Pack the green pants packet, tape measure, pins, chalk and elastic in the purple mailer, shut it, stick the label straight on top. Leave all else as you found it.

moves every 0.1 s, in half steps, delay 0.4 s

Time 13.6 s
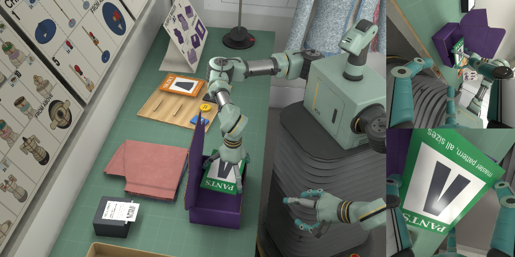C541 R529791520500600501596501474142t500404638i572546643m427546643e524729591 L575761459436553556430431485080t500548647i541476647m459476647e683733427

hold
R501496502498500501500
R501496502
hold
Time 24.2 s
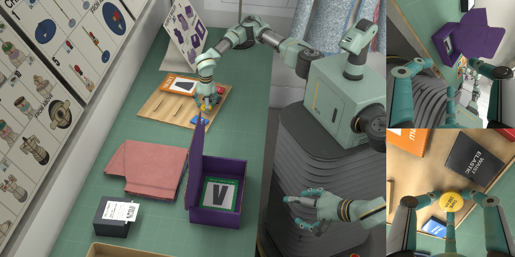C541 R512815647500600500590500456048t500469647i528516647m472516647e564740691 L575760460436553556430430485080t500548647i541476647m459476647e683733427

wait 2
R502470496
R505444488
R514428464
R525434438500498500500
R534448406e461480473 Le497504500
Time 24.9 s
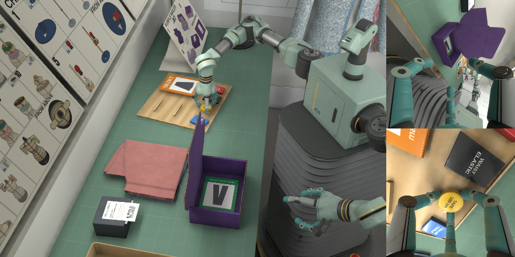C541 R512816647500600500590500456047t500469646i527515646m473516646e564740691 L575760460436553556430431485080t500548647i541476647m459476647e683733427

R540460385
R545468373
R545470370
R544470368
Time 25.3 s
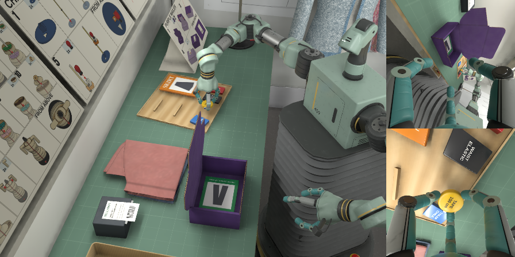C541 R514806641500600500590500456047t500469646i527515646m473516646e563738691 L575760460436553555430430485080t500548647i541476647m459476647e683733427

R541470368
R538470365
R536470365
R533472365e415480383
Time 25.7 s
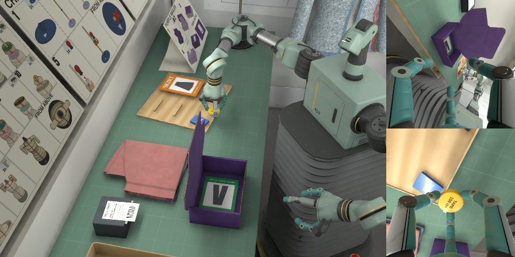C541 R521800620500600500590501457047t500469646i527515646m473516646e554735684 L575760460436553556430431485080t500548647i541476647m459476647e683734427

R530472364
R524472364
R520472362
R515474362
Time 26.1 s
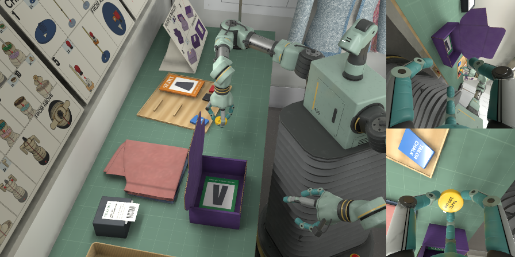C541 R527796598500600501590501457047t500469646i527515646m473516646e540733670 L575760460436553556430431485080t500548647i541476647m459476647e683733427

R510478363
R505480363
R499482362
R493486362
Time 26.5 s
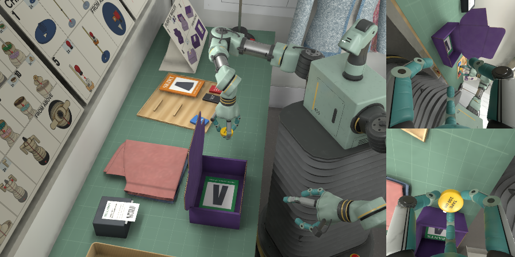C541 R530792579500600500590500457047t500469646i527515646m473516646e528730649 L575760460436553556430431485080t500548647i541476647m459476647e683733427

R488490362
R481494363
R475498362
R471502363
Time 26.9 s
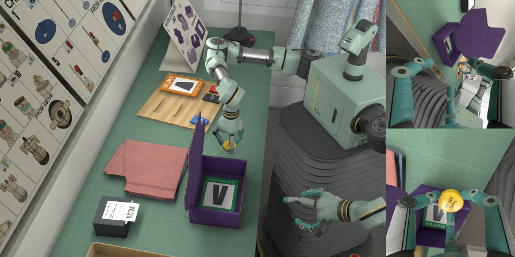C541 R531789553500600501590500457047t500469646i527515646m473516646e522728625 L575760459436553556430431485080t500548647i541476647m459476647e683733427

R468506366
R467518372
R469538383
R479570415
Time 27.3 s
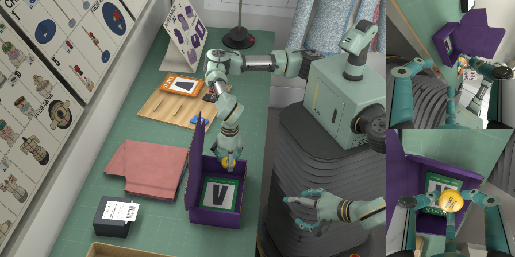C541 R528788530500600501590500457047t500469646i527515646m473516646e522727603 L575760459436553556430431485080t500548647i541476647m459476647e683733427

R486598448
R493602480
R497592497
R500568503
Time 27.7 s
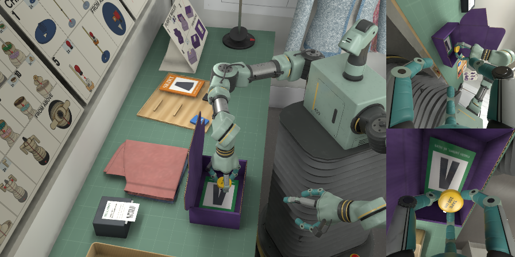C541 R523792509501600501590500457047t500469646i527515646m473516646e527729581 L575760459436553556430431485080t500548647i541476647m459476647e683733427

R503550503
R501528502
hold
hold
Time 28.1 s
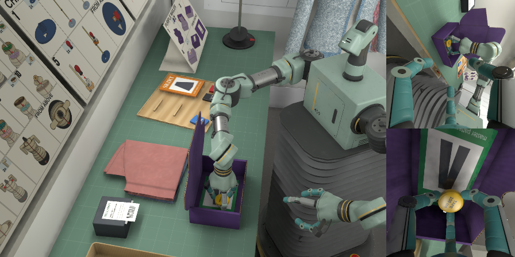C541 R522808504500600500590500457047t500469646i527515646m473516646e529739574 L575760460436553556430431485080t500548647i541476647m459476647e683733427

hold
hold
hold
hold
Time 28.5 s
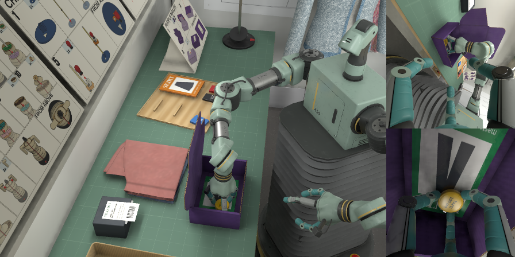C541 R522813504500600500590500457047t500469646i527515646m473516646e530744574 L575760459436553556430430485080t500548647i541476647m459476647e683733427

R502498506
hold
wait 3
R501498502t500504499i495498499m505497499
R501500502t500499500i499500500m501500500
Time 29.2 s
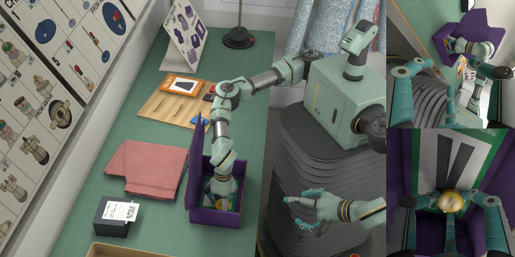C541 R522814505500600500590500457047t500469646i527515646m473516646e530744574 L575760459436553556430431485080t500548647i541476647m459476647e683733427

R501498502t500498500i501501500m499501500
R501490504t500497500i502501500m498501500
R501460504t500497500i503502500m497502500
R501426504t500492500i507504500m493504500
R504392510t500492500i507504500m493504500
R507378523
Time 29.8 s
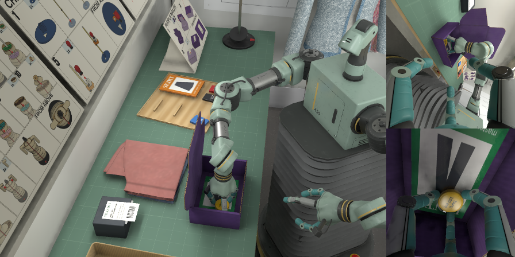C541 R522814505500600500590500457049t500467646i528516646m471516646e530744574 L575760459436553556430431485080t500548647i541476647m459476647e683733427

R517394559i503502500
R526424597
R533456628
R533472641
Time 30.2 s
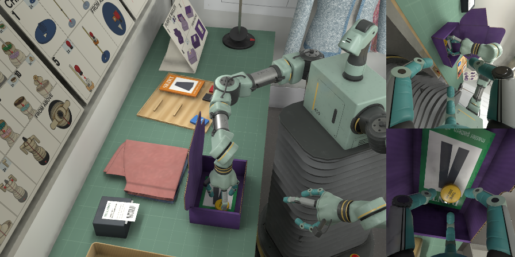C541 R522802505500600500590500457065t500459646i535520646m465520646e529738575 L575760459436553556430431485080t500548647i541476647m459476647e683733427

R535482645502498499500
R533486644
R530490646502498499500
R526492648
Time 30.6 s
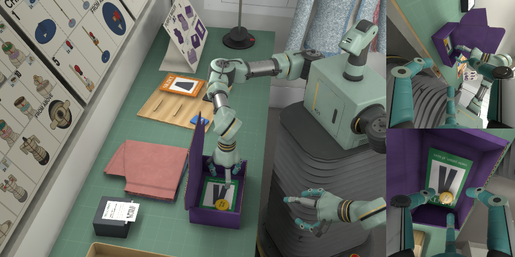C541 R526790520499600500590500457068t500458646i537521646m463521646e525728588 L575760460436553556430430485080t500548647i541476647m459476647e683733427

R522494649
R516498648502498499500
R513500648
R507504648
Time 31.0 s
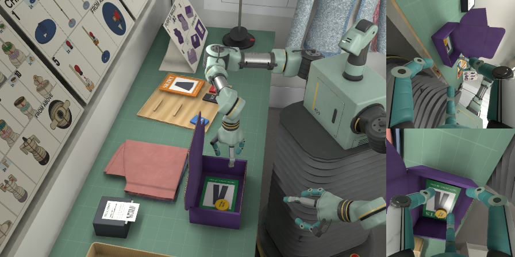C541 R530788543499600500591501458069t500458646i537521646m463521646e521727610 L575760459436553556430430485080t500548647i541476647m459476647e683733427

R505506648
R502508648500498500500
R500510649
R499510647
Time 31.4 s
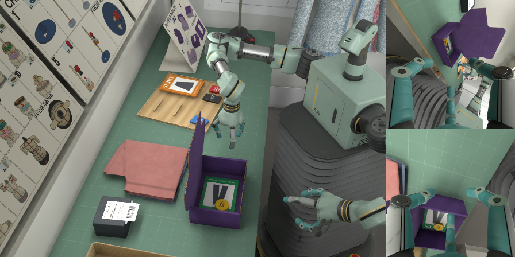C541 R532788564500600500591500458069t500458646i537521646m463521646e523727634 L575760460436553556430430485080t500548647i541476647m459476647e683733427

R496512647502498499500
R493514647
R491516647
R489518645
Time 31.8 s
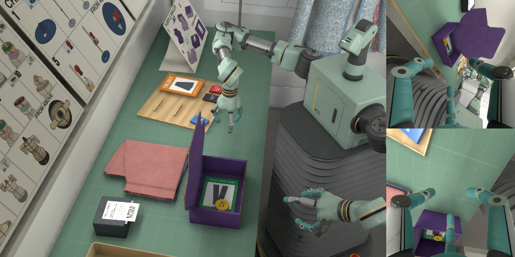C541 R532790591499600499591500459069t500458646i537521646m463521646e533728658 L575760460436553556430430485080t500548647i541476647m459476647e683733427

R489518645
R489518645501498502500
R489516645
R492516645
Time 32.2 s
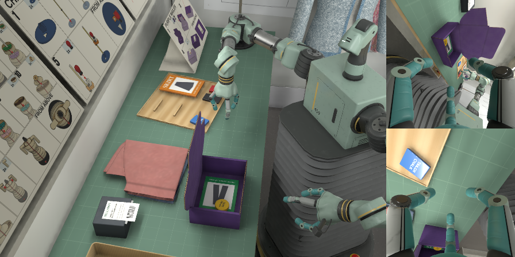C541 R531792614500600500592500460069t500458646i537521646m463521646e549732680 L575760460436553556430430485080t500548647i541476647m459476647e683733427

R493514647
R493514647
R493514647500498500500e581522525
R495514646
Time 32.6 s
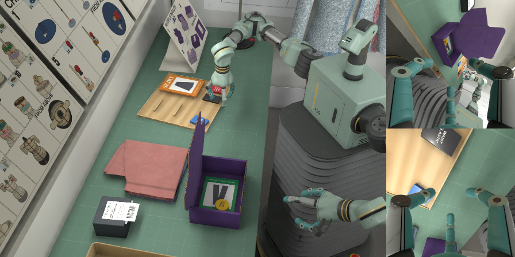C541 R528795638500600500592500460069t500458646i537521646m463521646e568737694 L575760460436553556430430485080t500548647i541476647m459476647e683734427

R497520639
R496526626503498500500
R498540595
R497550561
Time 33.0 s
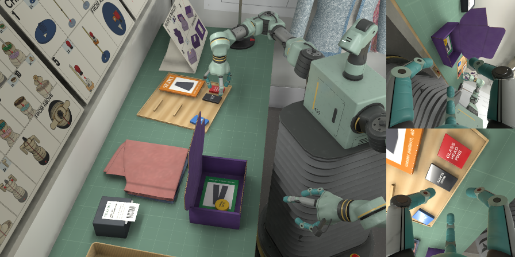C541 R527798662500600499592500461069t500458646i537521646m463521646e584740701 L575760460436553556430431485080t500548647i541476647m459476647e683734427

R500542530
R501526513
hold
R503500500
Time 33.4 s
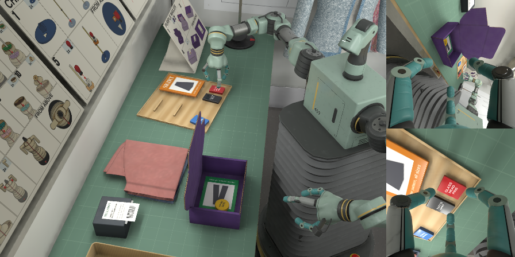C541 R526802680500600499592499462069t500458646i537521646m463521646e592742703 L575760460436553555430430485080t500548647i541476647m459476647e683734427

hold
hold
hold
hold
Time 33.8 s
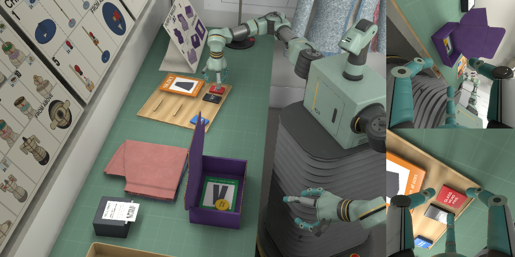C541 R525808684500600500592500462069t500458646i537521646m463521646e592742703 L575760460436553556430431485080t500548647i541476647m459476647e683734427

hold
R502498499
R500498497
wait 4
R502512493498496501500t500502500i497499500m503498500e499508498
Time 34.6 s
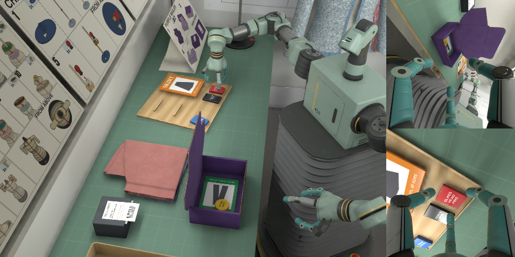C541 R526808683500600500592500462069t500458646i537521646m463521646e593742703 L575760460436553556430431485080t500548647i541476647m459476647e683734427

R501528489498494501500t500505500i493496499m508496499e496510498
R502536490t500501500i498499500m503499500
R500534494i501501500m498501500
R502524499i503502501
R502516499
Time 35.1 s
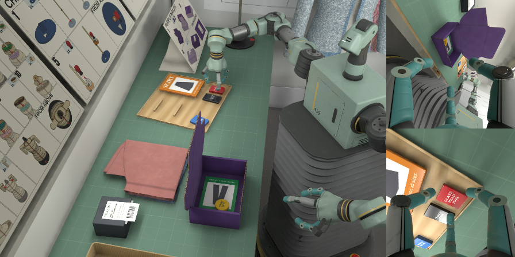C541 R525808683500600500593500462068t500458646i537521646m464521646e592742703 L575760460436553556430431485080t500548647i541476647m459476647e683734427

hold
hold
hold
Rt500503501i496498500m503498501
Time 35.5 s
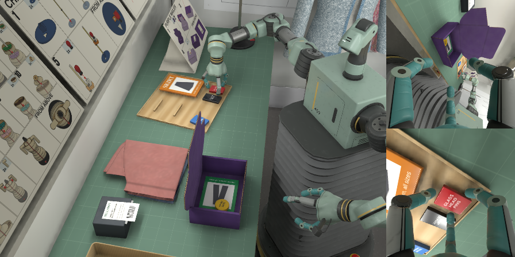C541 R525815682500600500593500464065t500459646i535520646m465520646e591743703 L575760460436553556430431485080t500548647i541476647m459476647e683733427

Rt500511501i490494500m510495501
Rt500511500i490494500m510494500
Rm507496500
R501500502i496498498m505497498
Rt500506498i491495497m509495497
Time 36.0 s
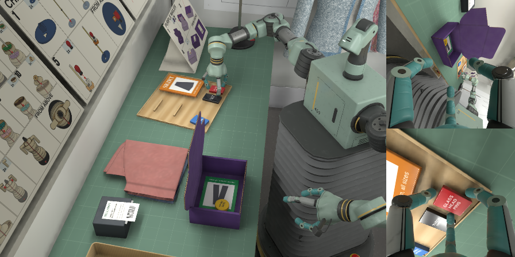C541 R525815681500600500593500464063t500461647i535520647m465520647e591743703 L575760460436553555430431485080t500548647i541476647m459476647e683733427

Rt500508497i488494495m512494495
Ri489494496m512494496
hold
Ri489496497m512496497
hold
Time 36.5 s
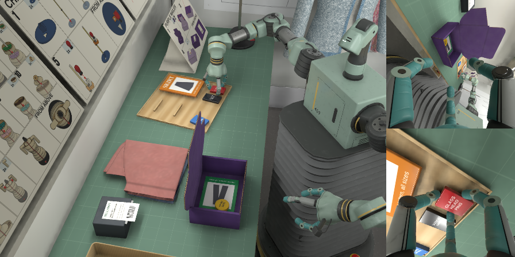C541 R525815681500600500593500464050t500468647i529516646m471516647e591743703 L575760460436553556430431485080t500548647i541476647m459476647e683733427

hold
R502470496i488496497m512497497
R502442487
R503428458
R503434425
R504450390
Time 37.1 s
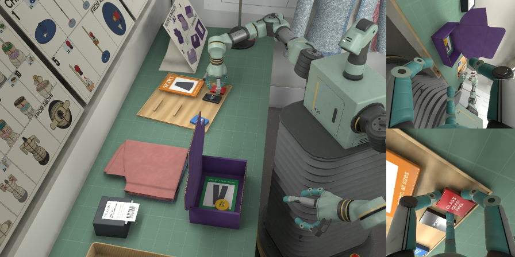C541 R525815681500600500593500464047t500471646i529515646m471515646e591743703 L575760460436553556430431485080t500548647i541476647m459476647e683733427

R504464368
R506472359t500504499i487497496m513497496
R508474355
R511474355
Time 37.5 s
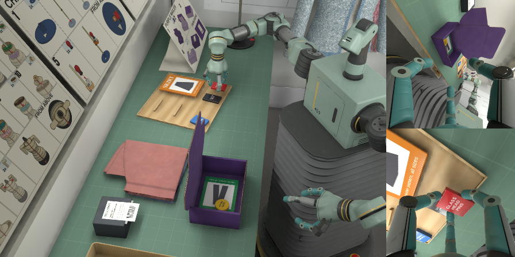C541 R526807676499600500593500464047t500471646i529515646m472516646e591742703 L575760460436553555430430485080t500548647i541476647m459476647e683733427

R514474355
R515474354e393470445 Le500500500
R515472354t500503499i487497496e387466432
R516472355
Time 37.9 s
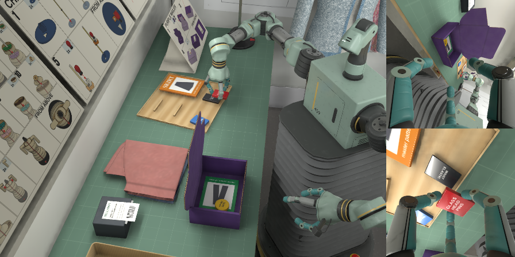C541 R526801651499600500593501464047t500471646i529516646m472516646e580740699 L575760460436553555430431485080t500548647i541476647m459476647e683733427

R518472357
R518472357
R516474355
R516476355i487498496
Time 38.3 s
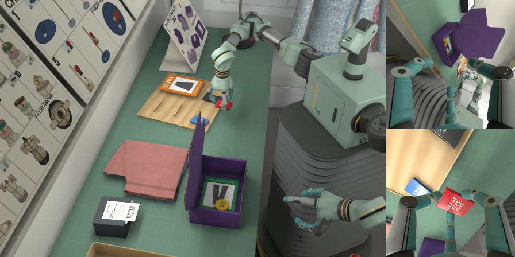C541 R528797627499600500593501464047t500471646i529516646m472516646e564735691 L575760460436553555430430485080t500548647i541476647m459476647e683733427

R514476355
R511478355m513497496e413478361
R505480354t500502499
R501482353m513498496
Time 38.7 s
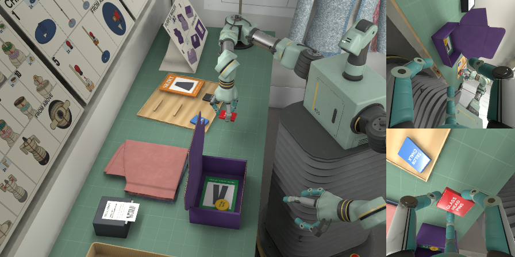C541 R531793604499600500593501464047t500471646i529516646m472516646e545730675 L575760460436553555430431485080t500548647i541476647m459476647e683734427

R497486354
R490490355
R482494356
R475496357
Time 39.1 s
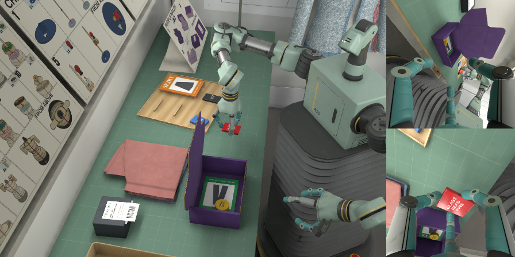C541 R533790583500600500593501464047t500471646i528516646m472516646e530727653 L575760460436553556430431485080t500548647i541476647m459476647e683734427

R474500358
R471510361t500502500
R473526369
R478562399
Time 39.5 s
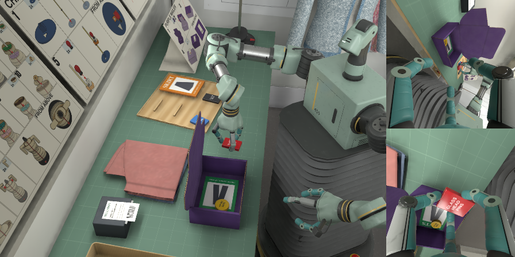C541 R531789556500600500593500464047t500471645i529516646m472516646e523725628 L575760459436553556430431485080t500548647i541476647m459476647e683734427

R486594435
R493606471t500501499
R498596491
R498574501
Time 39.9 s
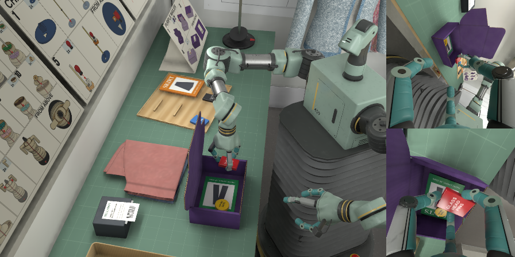C541 R526791533500600500593500464047t500471646i529516646m472516646e522726605 L575760459436553556430431485080t500548647i541476647m459476647e683734427

R501554504
R501532502
hold
hold
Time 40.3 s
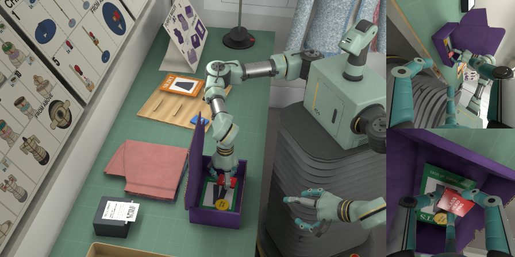C541 R525807527500600500593500464047t500471645i529516646m472516646e522737597 L575760460436553556430431485080t500548647i541476647m459476647e683734427

hold
hold
hold
R501496504
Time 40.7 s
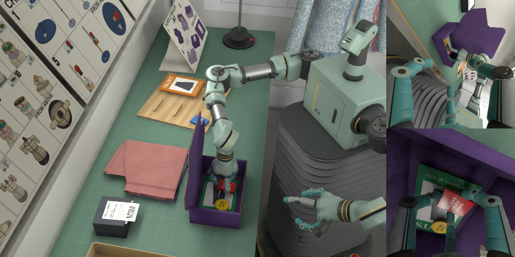C541 R525813527500600500593500464047t500471645i529516646m472516646e522742596 L575760460436553556430430485080t500548647i541476647m459476647e683734427

Rt500501500
R501496507
R501498504
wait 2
R501500502i490498497m510498497
Rt500501500i497499499m503499499
